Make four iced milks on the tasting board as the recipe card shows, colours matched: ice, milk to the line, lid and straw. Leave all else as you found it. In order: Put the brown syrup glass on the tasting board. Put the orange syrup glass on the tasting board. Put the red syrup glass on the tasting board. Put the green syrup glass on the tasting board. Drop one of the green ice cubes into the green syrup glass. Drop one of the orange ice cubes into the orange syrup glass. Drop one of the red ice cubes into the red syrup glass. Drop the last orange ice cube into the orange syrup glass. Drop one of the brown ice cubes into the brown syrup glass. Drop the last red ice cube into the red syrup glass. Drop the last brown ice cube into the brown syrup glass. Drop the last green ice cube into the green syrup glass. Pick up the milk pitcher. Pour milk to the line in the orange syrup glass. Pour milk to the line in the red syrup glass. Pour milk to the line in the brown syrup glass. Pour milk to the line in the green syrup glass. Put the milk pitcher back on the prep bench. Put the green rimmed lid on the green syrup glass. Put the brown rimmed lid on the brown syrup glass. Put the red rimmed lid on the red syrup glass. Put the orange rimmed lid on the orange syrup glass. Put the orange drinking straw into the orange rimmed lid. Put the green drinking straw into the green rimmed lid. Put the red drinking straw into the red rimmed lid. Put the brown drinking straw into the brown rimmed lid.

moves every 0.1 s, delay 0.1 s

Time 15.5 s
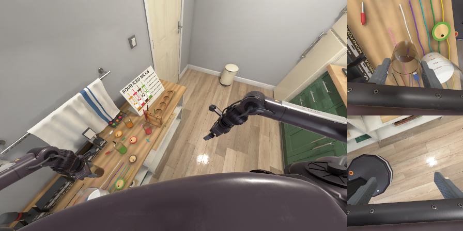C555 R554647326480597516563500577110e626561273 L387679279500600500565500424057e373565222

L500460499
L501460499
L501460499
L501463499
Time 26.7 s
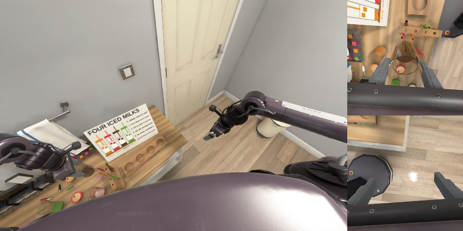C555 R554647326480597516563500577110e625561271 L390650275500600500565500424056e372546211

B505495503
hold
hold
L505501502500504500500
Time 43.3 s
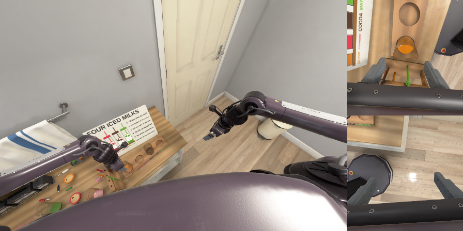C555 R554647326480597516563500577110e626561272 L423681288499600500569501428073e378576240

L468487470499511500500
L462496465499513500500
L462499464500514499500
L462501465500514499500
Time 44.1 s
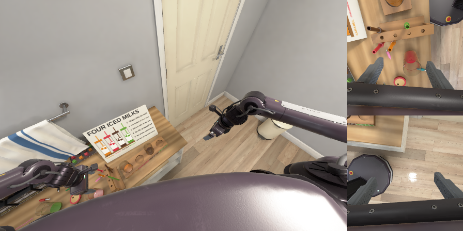C555 R554647326480597516563500577110e626561273 L395675263500600500539500408082e372553214

L474528476501509500500
L481524482500507500500
L488516489500505500505
L495508494
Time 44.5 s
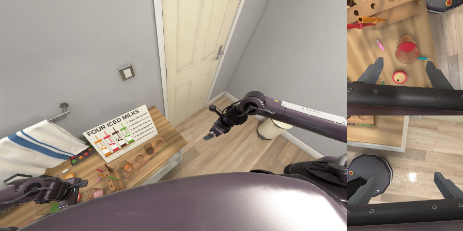C555 R554647327480597516563500577110e626561273 L384686253500600500525500403082e373553213

hold
hold
hold
hold
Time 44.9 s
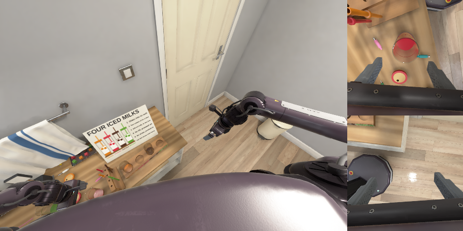C555 R554647326480597516563500577110e626561273 L382688251500600500524500403087e372553213

hold
L505508501
L509517502500500501503
L510524501
L507525500
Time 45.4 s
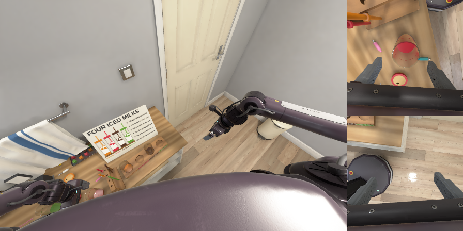C555 R554647326480597516563500577110e626561273 L384692252500600500524500403087e373557215

L504522500500499500500
L502517499500499500503
L501509499500500500494
hold
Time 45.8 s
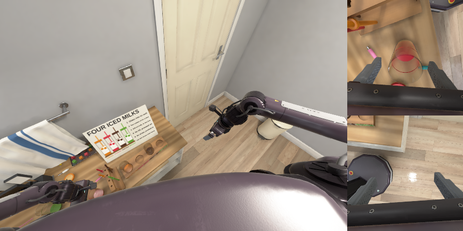C555 R554647326480597516563500577110e626561273 L386702252500600500525500403090e373565219

hold
hold
L500500500
hold
hold
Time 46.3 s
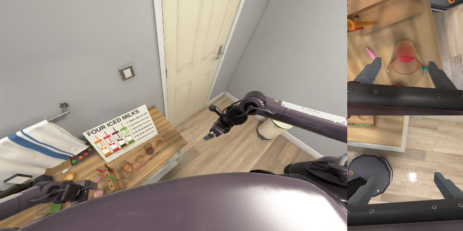C555 R554647326480597516563500577110e626561273 L386702252500600500524500403090e374566220

L501499499
L501499499501500500492
hold
L500499499500500500492
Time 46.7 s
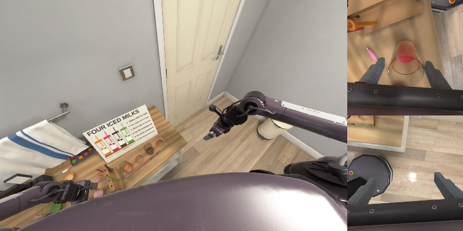C555 R554647326480597516563500577110e626561273 L386702252500600500524500403076e374565219

hold
L500500499500500500492
L501500499
L501500499500500500492
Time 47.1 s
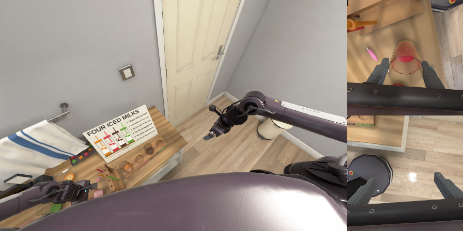C555 R554647326480597516563500577110e626561273 L386702252500600500524500403060e374565219

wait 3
L501499499500500500492
hold
hold
L500488499
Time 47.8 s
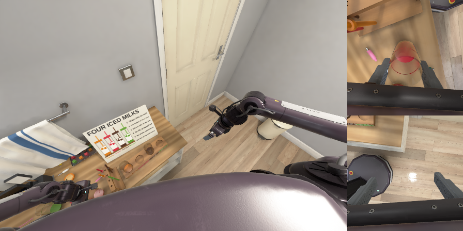C555 R554647326480597516563500577110e626561273 L386702252500600500524500403057e374566219

L502475500
L511466501500497501500
L521462501500495500500
L527459501500494500500
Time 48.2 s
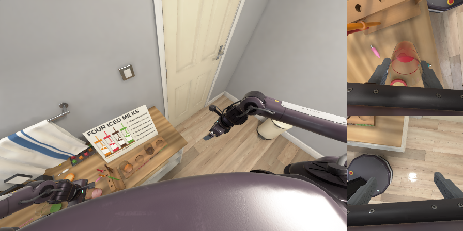C555 R554647326480597516563500577110e626561273 L388693252499600500526500403057e373559216

L530458502500493500500
L532458503500493500500
L532459502500493500500
L533461505500492500500
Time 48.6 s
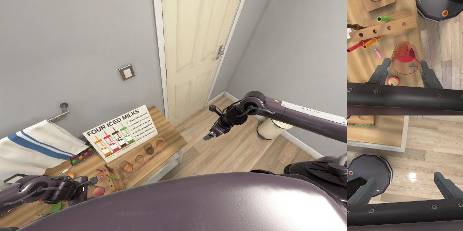C555 R554647326480597516563500577110e626561273 L400675254499600500536500407057e373549211

L535464508500491499500
L537471515500489499500
L539479522500487500500
L540488529500485500500e499540543
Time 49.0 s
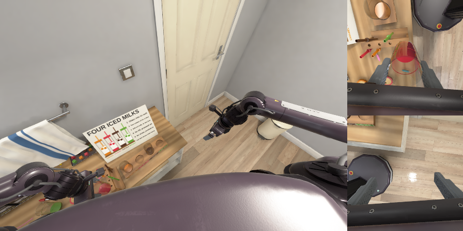C554 R554647327480597516563500577110e626561273 L415660258500600500549500413057e372549212

L539495533500485500500
L538498535500485500500
L539500534500484500500e516533559
L537505535500484500500e520520561
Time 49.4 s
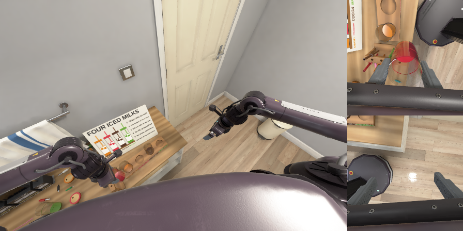C555 R554647326480597516563500577110e626561273 L432656272500600500567500426057e374567233

L532511536500485500500e521509557
L521523534500488500500e520502546
L509534531501492500500e517503531
L498540526501495499500e513509516
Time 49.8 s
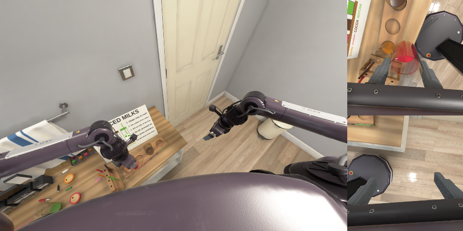C555 R554647326480597516563500577110e626561272 L445662288499600499581500442057e383572257

L491543522501496499500e511517506
L489543519e511520503
L489540518501498500500
L492531514
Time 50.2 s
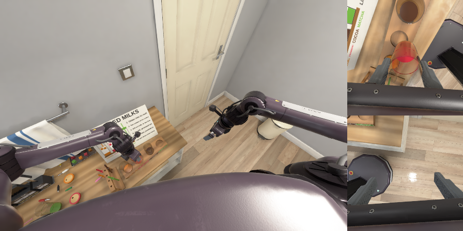C555 R554646326480597516563500577110e626561272 L443681299499600500585500447057e388578262

L495521509500499500500
L497510503
hold
L499499498
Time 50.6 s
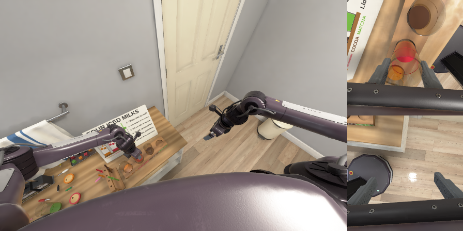C555 R554646326480597516563500577110e626561272 L441691304499600500586501448057e392582263

hold
hold
hold
L499506498
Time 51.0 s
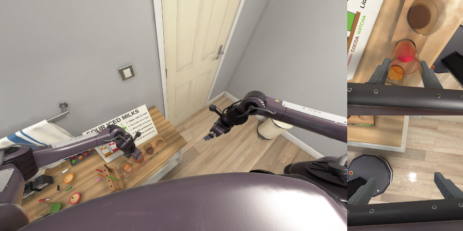C555 R554646326480597516563500577110e626561272 L441691304499600500586501448057e392582264

L499512497
L500513497
L500511499
L499510499
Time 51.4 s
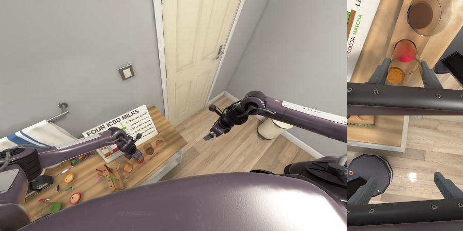C555 R554646326480597516563500577110e626561272 L441696304499600500586501448057e393584263

L499509499500500500516
L500505499
hold
hold
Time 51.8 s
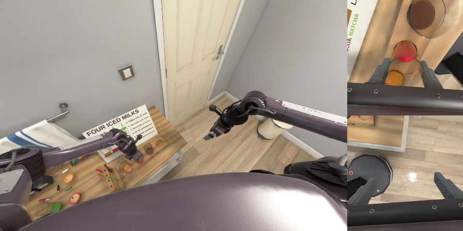C555 R554646326480597516563500577110e626561272 L441699304499600500586500448057e394586264

hold
hold
hold
hold
L499488498
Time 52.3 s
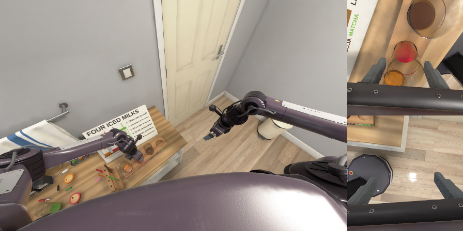C555 R554646326480597516563500577110e626561272 L441699304499600500586500448073e394586264

L498476498501499500500
L492469495501496500500e485483494
L485467489500493500500
L475468483500488499500
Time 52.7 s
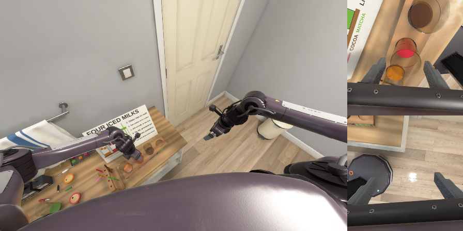C555 R554646326480597516563500577110e626561272 L439691303499600501587501451073e390582262

L466470479500484499505
L462471476499483500500
L463472476499483500500
L464473476500483500500
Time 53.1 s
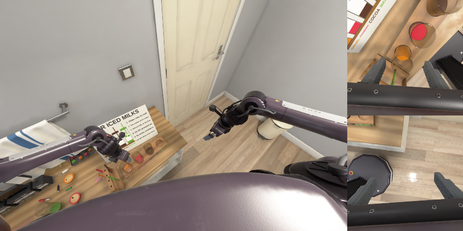C555 R554646326480597516563500577110e626561272 L426677294500600500596500470073e379572248

L463474476500482500500
L461478475500481500500
L460483474500481500500
L458489473500481500500
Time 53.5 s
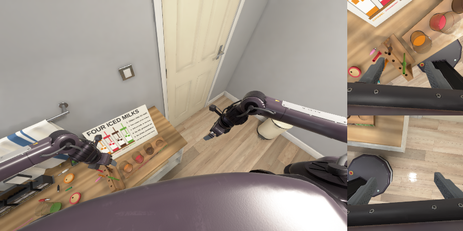C555 R554646326480597516563500577110e626561273 L410666284500600500600500498078e373561230

L457494472500480500500
L457498472500479499500
L457499473500479499505
L457500473500480500500
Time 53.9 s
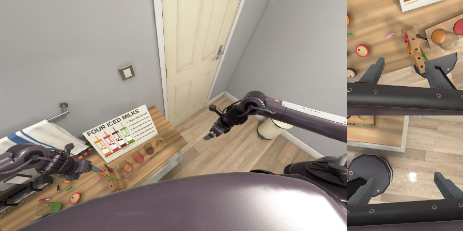C555 R554646326480597516563500577110e626561273 L391663272500600500596500528078e372551214

L457500472500480500503
L458500472500479500500
L458502472500479500500e504493486
L458506473500480500500e503497490
